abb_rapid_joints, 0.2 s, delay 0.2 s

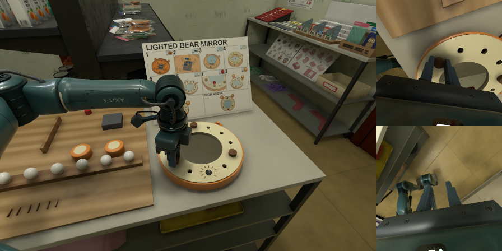R joints 125 80 -111 131 -76 97 54, 316 -315 157, 0 0 -100, -6 -100 0, 30. L joints 87 44 -91 110 -93 88 -22, 426 164 54, 0 1 -100, 100 3 0, 23. Torso joints 313. Base. Head 17 39. Camera 111 26 452, 74 23 -63, 30 -96 0
T_ROB_R: MoveAbsJ [125.3,80.1,-110.6,130.7,-76.2,97.3,54.0], vmax, fine, tool0;
T_ROB_R: g_MoveTo 30.0;
T_ROB_L: MoveAbsJ [87.0,43.8,-91.1,109.8,-93.1,88.1,-22.5], vmax, fine, tool0;
T_ROB_L: g_MoveTo 23.4;
Set_torso [313.3];
Set_base [0.0,0.0,0.0];
Set_head [17.2,39.1];

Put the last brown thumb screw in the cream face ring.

T_ROB_R: MoveAbsJ [125.7,80.0,-110.3,130.5,-75.7,97.7,54.0], vmax, fine, tool0;
T_ROB_L: MoveAbsJ [87.7,43.6,-91.7,109.5,-92.3,87.4,-78.4], vmax, fine, tool0;
T_ROB_L: g_MoveTo 15.5;
Set_torso [310.0];
Set_base [0.0,-0.1,0.0];
